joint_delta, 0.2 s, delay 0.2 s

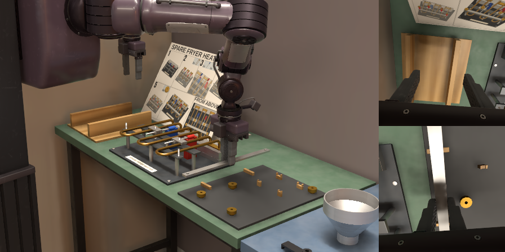R joints 90 56 -121 103 -59 -7 -36, 430 -288 74, 1 1 -100, -17 -99 -1, 18. L joints 102 36 -119 71 -72 16 -65, 585 285 192, 0 0 -100, -17 -99 0, 70. Torso joints 793. Base. Camera -755 -1248 702, 69 65 -33, 68 -73 0

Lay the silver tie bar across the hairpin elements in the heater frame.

R554479542578413519611483 L497498499496502500499500 T502 B500500500
